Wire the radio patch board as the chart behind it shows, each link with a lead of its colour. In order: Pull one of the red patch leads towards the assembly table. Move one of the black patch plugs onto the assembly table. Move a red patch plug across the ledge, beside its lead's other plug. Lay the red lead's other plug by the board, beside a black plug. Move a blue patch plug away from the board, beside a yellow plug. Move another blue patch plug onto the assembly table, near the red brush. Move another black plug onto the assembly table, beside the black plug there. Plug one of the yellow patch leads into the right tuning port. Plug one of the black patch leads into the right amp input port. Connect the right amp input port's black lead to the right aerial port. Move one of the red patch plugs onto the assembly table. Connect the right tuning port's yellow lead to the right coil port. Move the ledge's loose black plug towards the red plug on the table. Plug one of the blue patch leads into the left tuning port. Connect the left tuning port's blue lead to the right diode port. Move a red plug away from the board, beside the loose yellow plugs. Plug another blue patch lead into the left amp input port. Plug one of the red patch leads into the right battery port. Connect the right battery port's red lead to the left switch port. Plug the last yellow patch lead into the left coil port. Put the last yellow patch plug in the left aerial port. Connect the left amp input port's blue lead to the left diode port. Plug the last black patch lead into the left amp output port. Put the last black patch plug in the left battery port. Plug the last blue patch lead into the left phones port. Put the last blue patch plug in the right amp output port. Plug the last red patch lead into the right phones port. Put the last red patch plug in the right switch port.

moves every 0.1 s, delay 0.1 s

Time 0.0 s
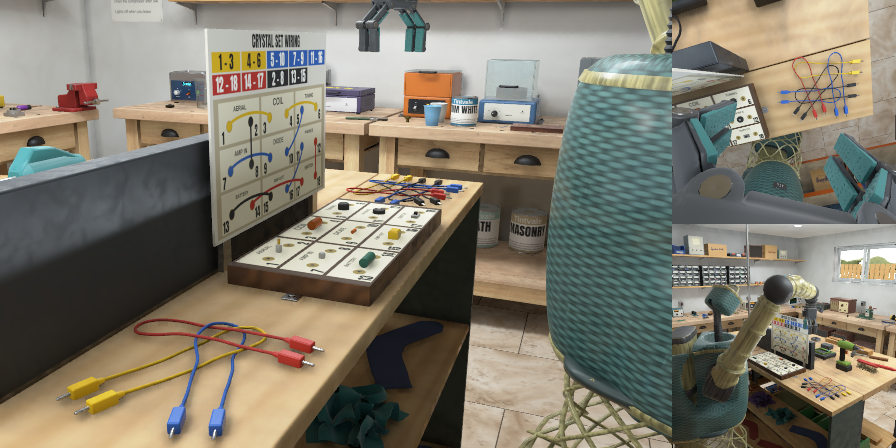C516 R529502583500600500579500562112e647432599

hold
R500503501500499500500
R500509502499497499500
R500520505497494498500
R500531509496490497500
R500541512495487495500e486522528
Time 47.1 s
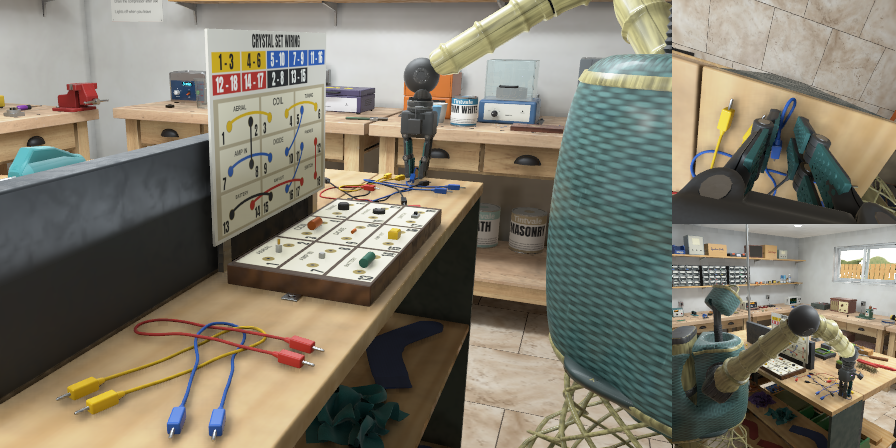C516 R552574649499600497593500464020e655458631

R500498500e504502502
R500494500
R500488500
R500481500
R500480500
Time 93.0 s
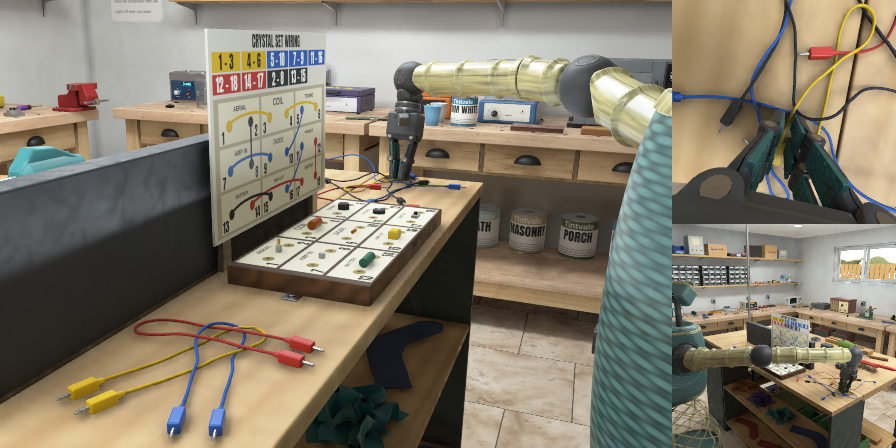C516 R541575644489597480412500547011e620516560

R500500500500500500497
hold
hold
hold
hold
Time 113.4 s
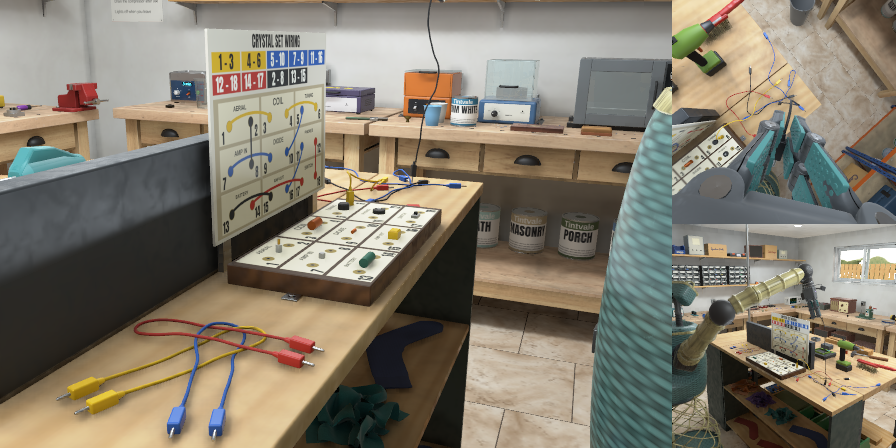C516 R552471600493595530597500522011e655460531

R498550478504502501500e526518507
R497551479503502501500e522522510
R497551480503502501500e518531516
R497551480504502501500e515533517
R497551480504502501500e512535518
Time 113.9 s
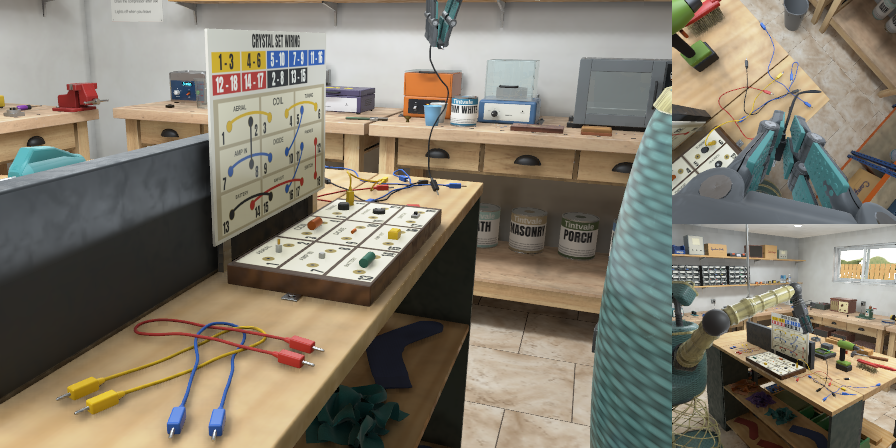C516 R551498588493592539598500518011e670474537

R497550479504502500500e508531516
R496550479504503500500e507523511
R496550480504503501500
R495551480504502501500
R494551480504502501500e497510506
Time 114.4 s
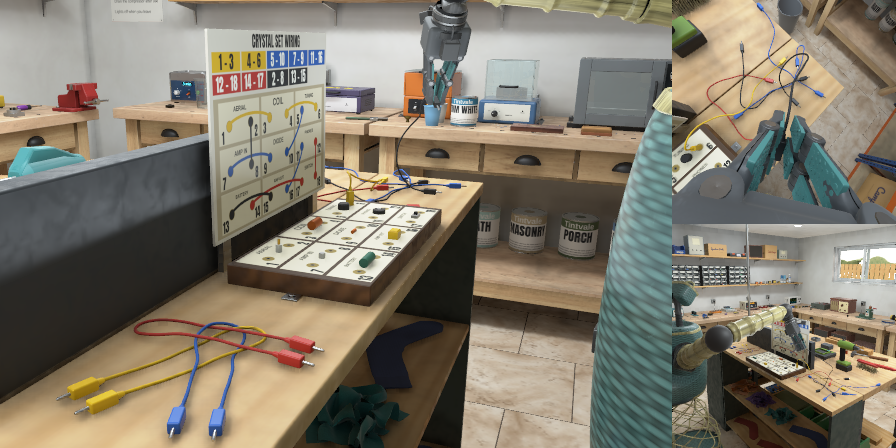C516 R550523579494588546599500513011e673485542

R492550481504502500500e493509507
R492551481504502500500e489507507
R493549481504502501500e488505507
R495547480504502501506e487504507
R498543480503502500500e488505507
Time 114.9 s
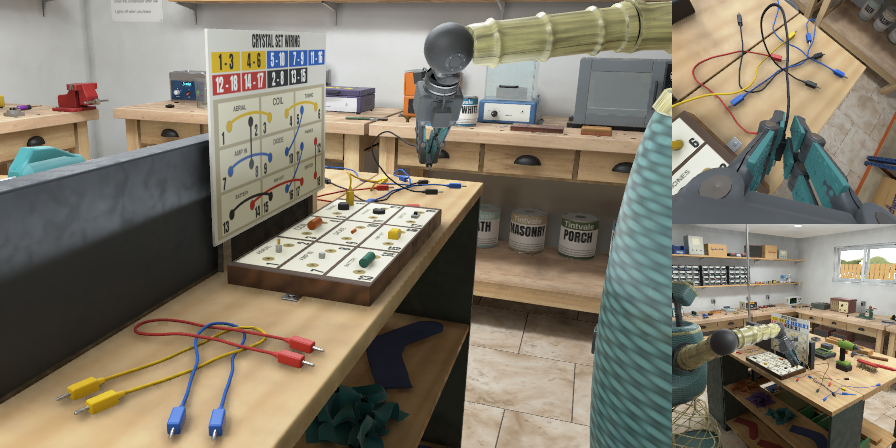C516 R546553568495584554600500509011e667489546

R501536481502501500500e490505505
R502523485
R502511488499500500500
R500500490496500500500
R500494490494500500500
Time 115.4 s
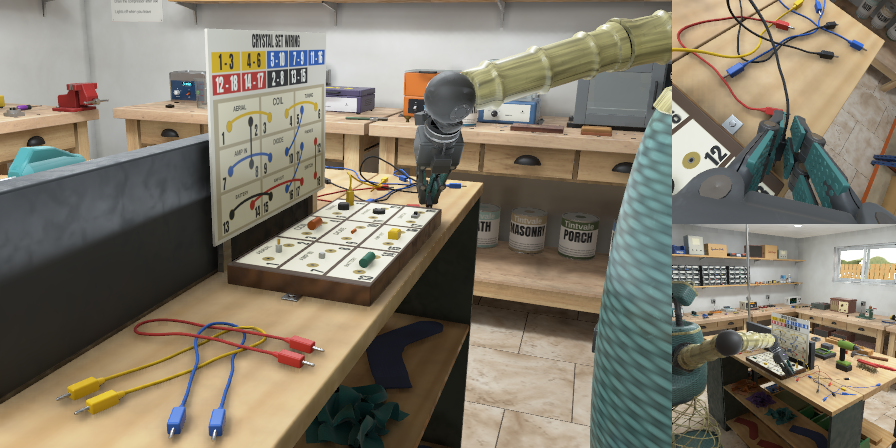C516 R547567560496582557600500507011e664490548

R500492489492500500500
R500491487490501500500
R500493487490501499500
R499494488491500499500
R499494490492500500500
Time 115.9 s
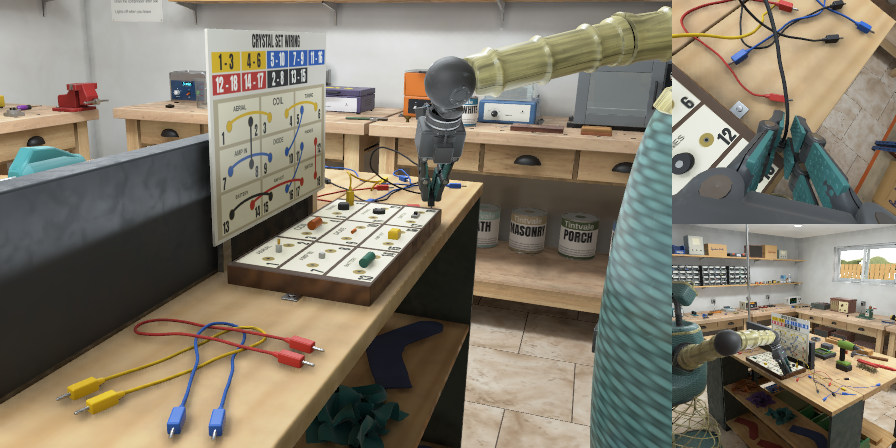C516 R547564555497589545600500507012e665490547

R499493493494500500500
R499488496496499500500
R498481497498498500490
R497469496499494500500e506496496
R494461493500490500500e505494495
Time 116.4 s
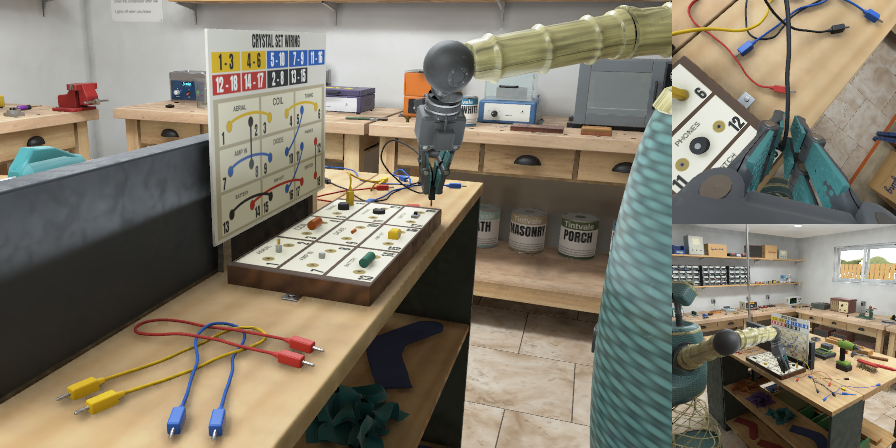C516 R547559553497593537600500508011e666488546

R488463485500487500500e499488494
R481470475500485500500e491484495
R474483465501484500500e482482496
R470494459500484500500e476481497
R468499456500483500500e471481497
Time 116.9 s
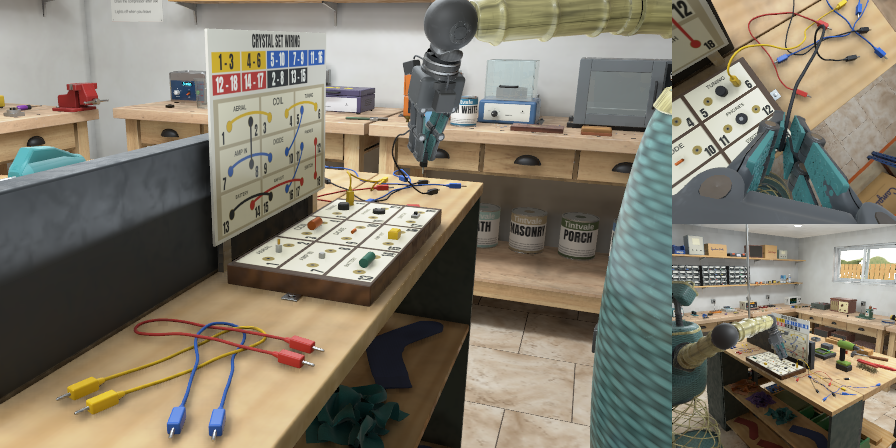C516 R537542540487593536594499535011e660479543

R468499455499483501500e470482496
R467500454499483501500e468483496
R467500454499484501500e466484495
R467501454499484500500e464485495
R467500454499483500500e463486494
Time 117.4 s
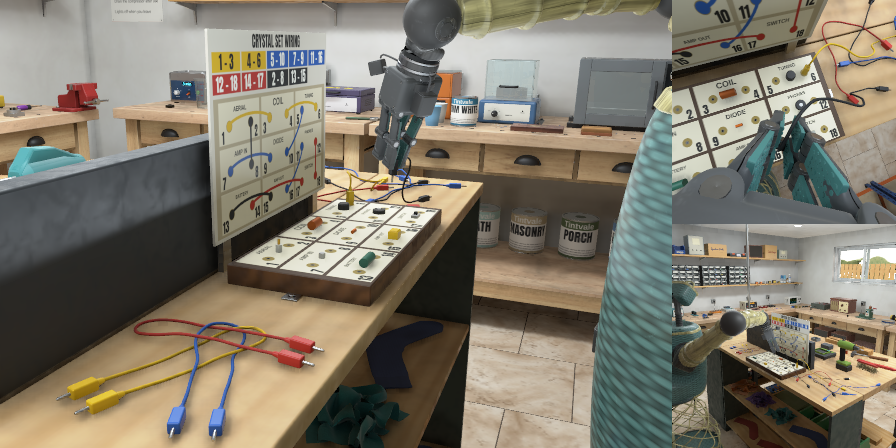C516 R520542515477593530579499561011e642469540

R467500454500483501500e463487494
R467501455500483501500e462489493
R469503457499483500500e464493494
R472507461499483500500e466497496
R478517470499484501500e472504501
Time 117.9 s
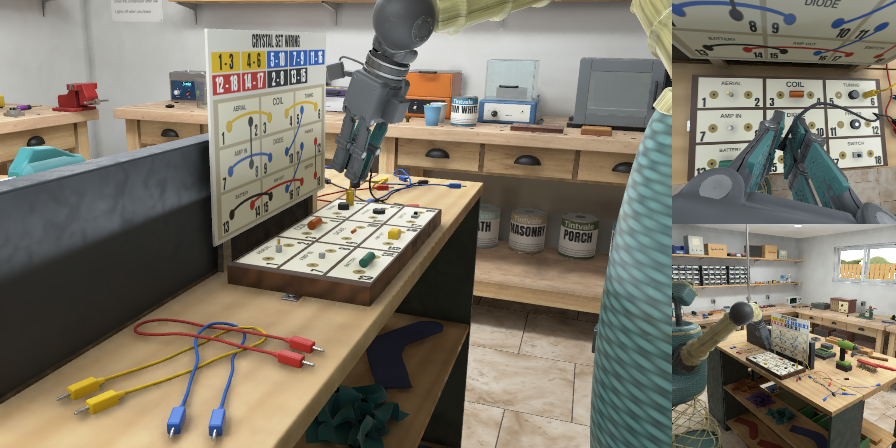C516 R505543494471593523559499581011e626464537

R485525479499485501500e480510506
R492529488499487501500e487514509
R496527494500490501500e491514509
R498519497
R499511499
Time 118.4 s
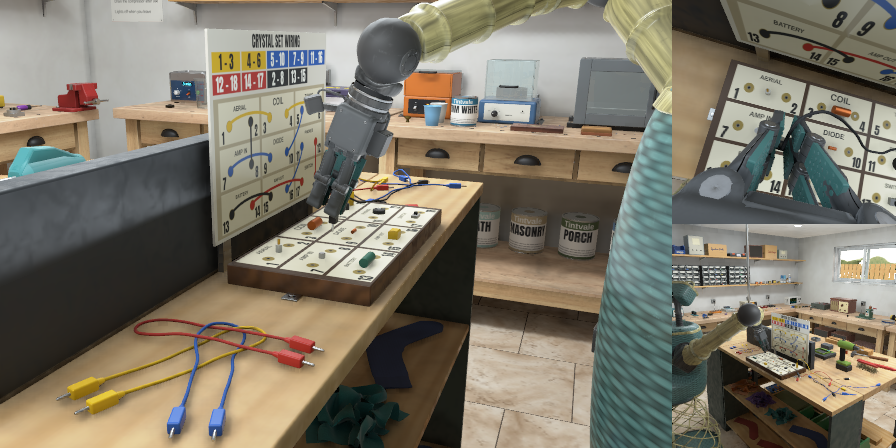C516 R498556483465593514536500593011e614469539

R500504500
hold
hold
R500500500
R500501500500499499500
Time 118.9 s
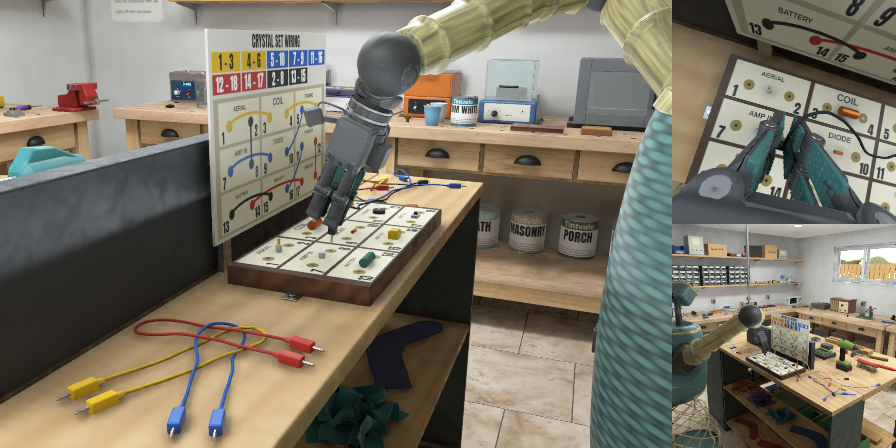C516 R498558483465593514536500593011e614469539

R498504500498499496500
R495507500495500492500
R495507500496500493500
R498505500
R501504500
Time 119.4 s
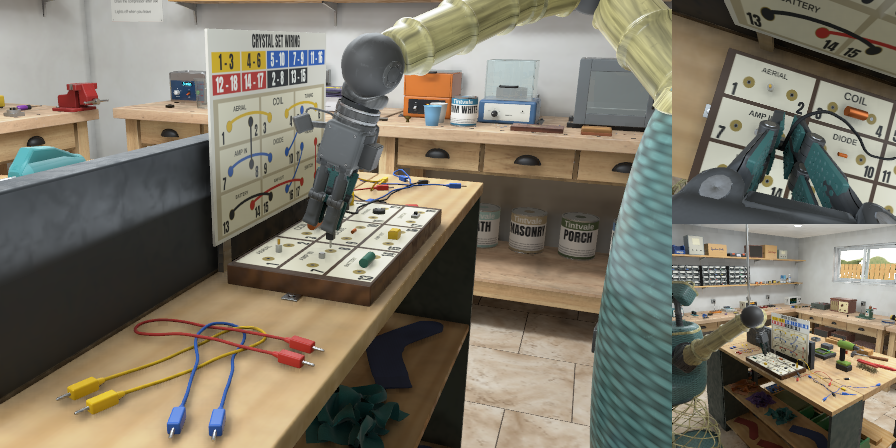C516 R496561483473596509536501593011e610471539

R501504500
R500504500
hold
hold
R500504500
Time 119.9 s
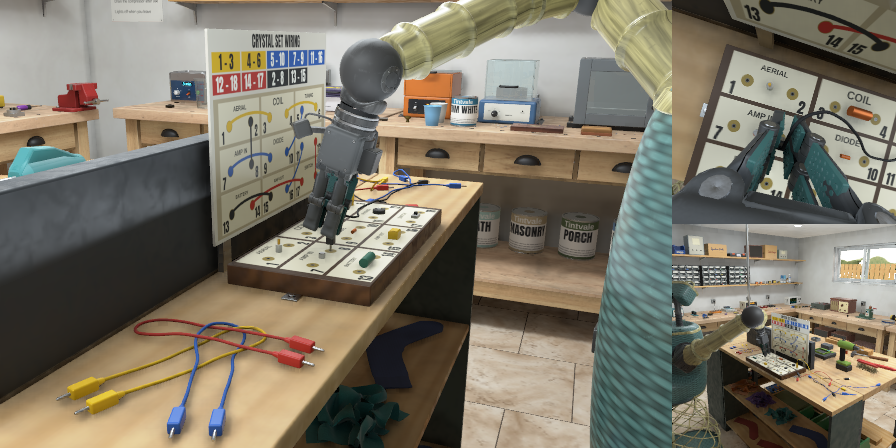C516 R497562483473596509536501593011e610471539

R499507500
R499509500e495505502
R499510500e495506502
R499513500e495505502
R499515500e494505501
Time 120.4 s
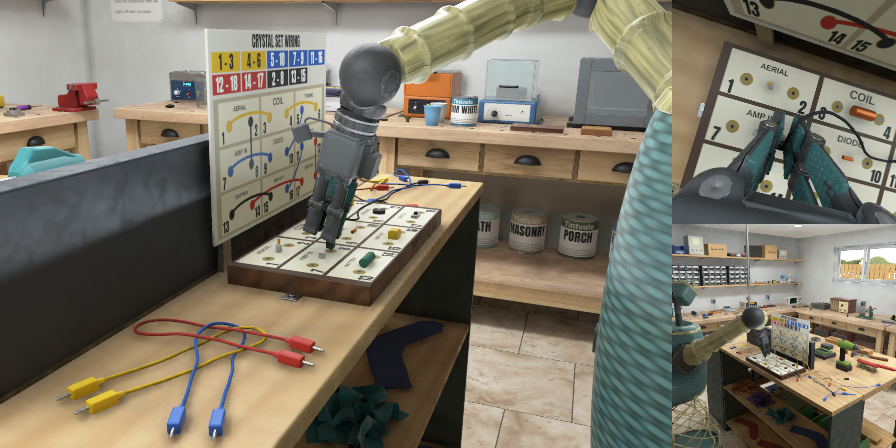C516 R497564483473596509536501593011e608472540

R498513500e495504501
R499511500e496504501
R499506500e498502501
R500501500e500501500
R500500500
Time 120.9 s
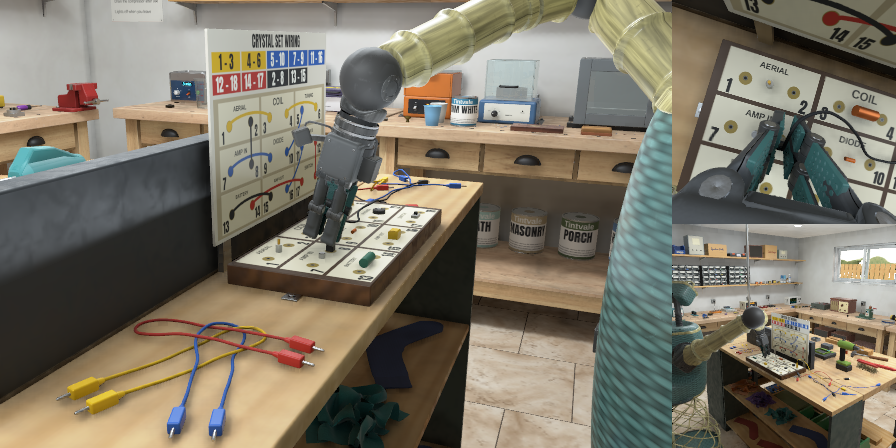C516 R497565483473596510536501593011e608472540

R500499500
hold
hold
R500499500500500500513
hold
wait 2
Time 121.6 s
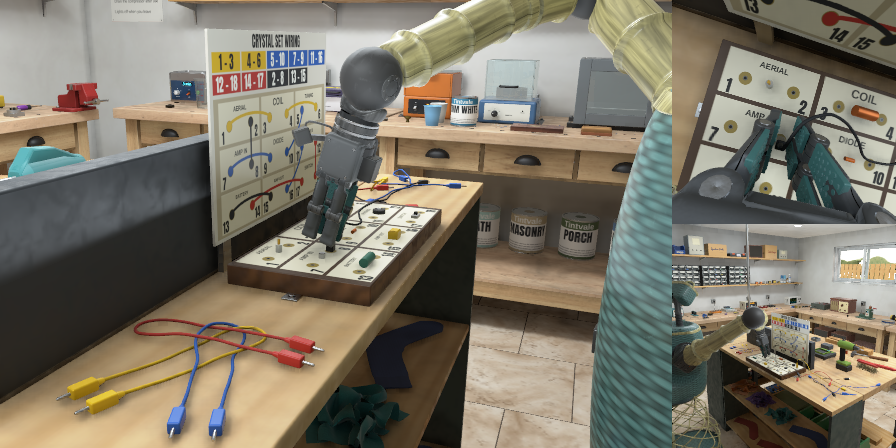C516 R497565483473596509536501593024e609472540

R500497499
R501493499
R505487497500500499500
R511480495500501498500
R519474492499501496500e515491496
